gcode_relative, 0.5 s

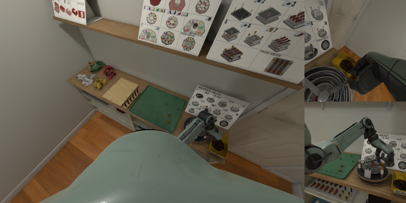R 285 -469 1013, 1 -1 -100, -55 -84 0, 16, tips 19 37 149, 31 74 149, 8 71 150, -13 51 67. Base. Camera 100 -6 1807, 56 -5 -83, -10 -100 0

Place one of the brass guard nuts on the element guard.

G91 G1 X0.0 Y0.7 Z-0.2 A0.3 B-0.1 C-18.5 S0.9
